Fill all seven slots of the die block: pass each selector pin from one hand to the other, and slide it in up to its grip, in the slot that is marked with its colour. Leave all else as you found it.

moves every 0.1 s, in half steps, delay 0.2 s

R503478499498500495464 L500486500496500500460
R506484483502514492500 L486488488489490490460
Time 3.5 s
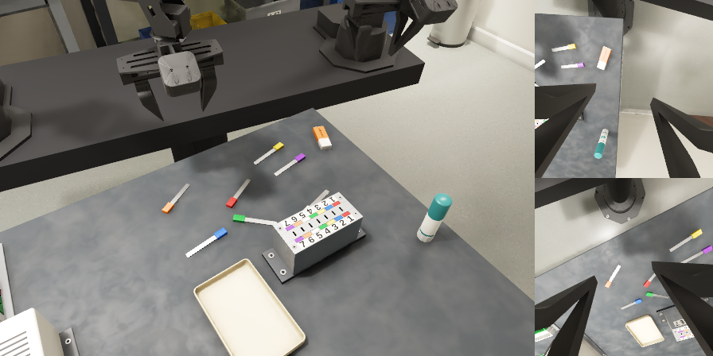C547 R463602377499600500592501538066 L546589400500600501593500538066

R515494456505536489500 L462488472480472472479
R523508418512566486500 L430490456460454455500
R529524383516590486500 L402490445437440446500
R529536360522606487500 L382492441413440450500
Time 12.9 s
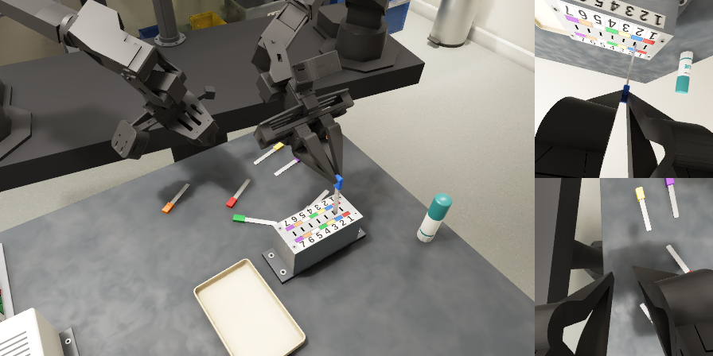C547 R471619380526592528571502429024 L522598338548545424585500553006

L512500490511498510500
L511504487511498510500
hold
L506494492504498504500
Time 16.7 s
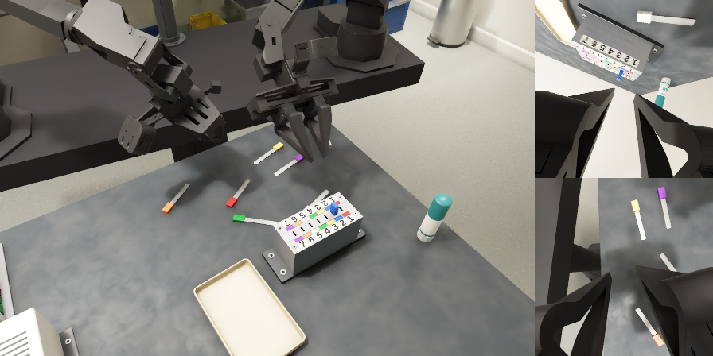C547 R479618380528592528571500429030 L516599358535549420581527553024

R599530525 L471398633468506560500
R563534522502498496500 L479414606476506548500
R532532516 L485430575483504534500
R515520510 L493446546488504523500
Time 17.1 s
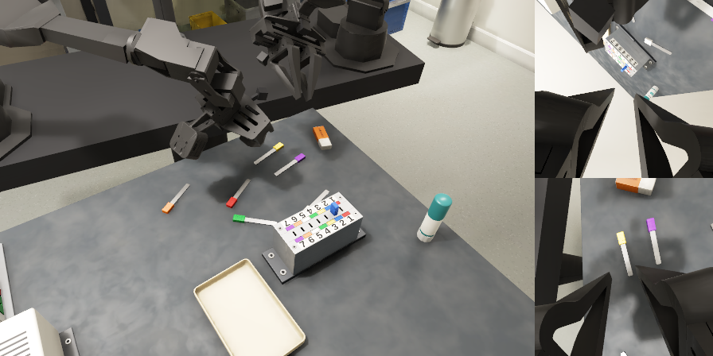C547 R494624383527592528571501430030 L512588379520545413566559546024

hold
hold
hold
R516504508502500496494
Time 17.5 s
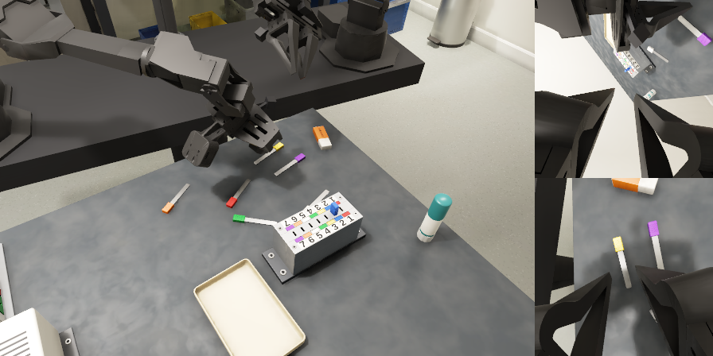C547 R496628384527592529571501430030 L511585384515544412562565543024

R524516514501502494500
R530526517501500494500
R526524515
R519512512
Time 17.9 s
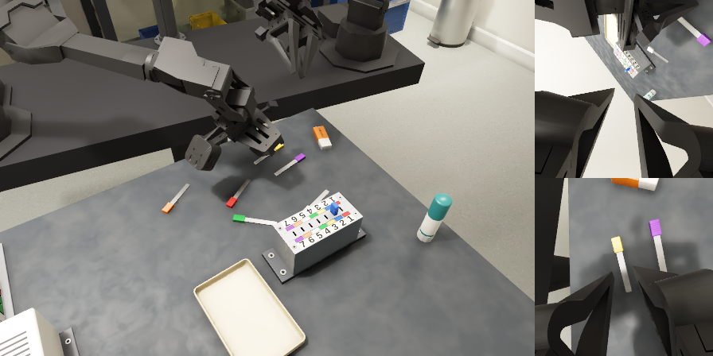C547 R497632385527592529571501430024 L511585384515544412562565543024

hold
hold
hold
R511490505500498496477
hold
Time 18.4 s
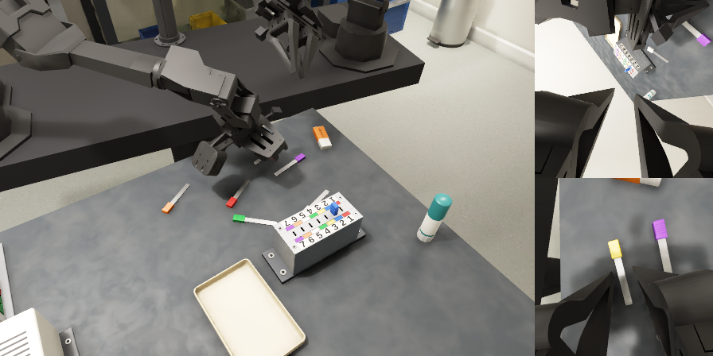C547 R499634386528591529571501430024 L511585384515544412562565543024

hold
hold
R504480504
R503430499496500494500
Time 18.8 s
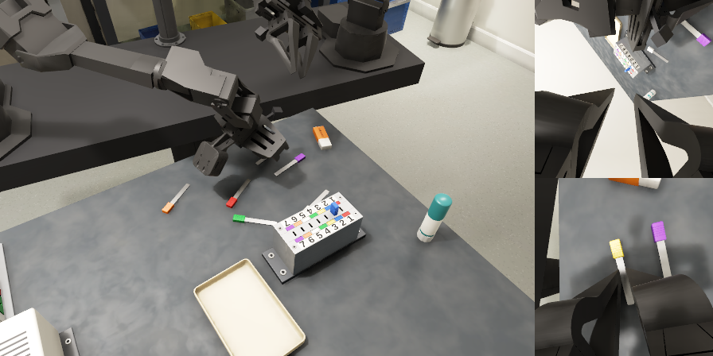C547 R499634386528591529571500430007 L511585384515544412562565543024

R504376493499500488500 L498472504
R511348479521498477500 L497476492494500504500
R520326461545498460500 L494484477
R529306434563506436500 L491490464
